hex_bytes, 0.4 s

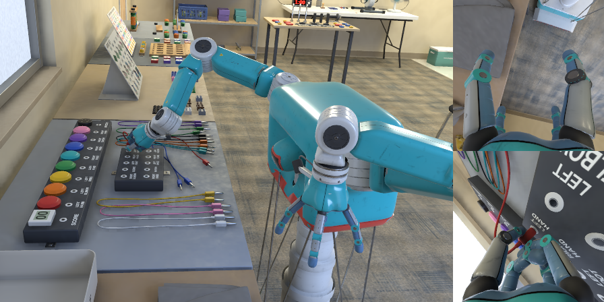R -299 664 1469, -67 63 39, -31 24 -92, 8, tips 0 -16 127, -12 0 96, 0 6 119, 17 0 76. L 199 481 705, 0 100 0, 31 0 95, 126, tips 0 73 123, 73 0 123, 0 -73 123, -73 0 123. Base. Camera 1506, 3 41 91, 100 -6 0

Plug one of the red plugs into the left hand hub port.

84C81C849800800800FFF800800800800800800800800800800800800800800800800800800000800800800800800800800800800800800800800800800
